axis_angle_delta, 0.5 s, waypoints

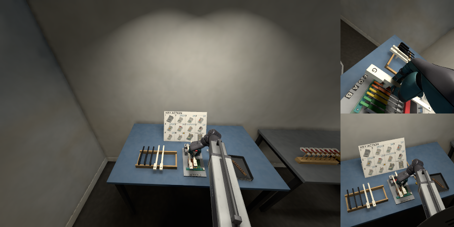R 587 9 131, -3 1 -100, 6 100 1, 8, tips 15 36 122, 24 59 122, 7 60 122, -9 29 71, -16 30 62. Base. Camera 43 173 872, 83 2 -56, 3 -100 0

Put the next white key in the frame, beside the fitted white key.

position: 0.1 0.2 -1.4; rotation: -0.09 1.00 0.00 1.4; gripper: 0.0; thumb: 0.1 1.1 -0.4; index: -0.1 -0.6 -0.2; middle: 0.0 -0.5 -0.2; ring: 0.0 0.0 -0.3; little: 0.1 0.0 0.2
base: 0.0 0.0 0.0
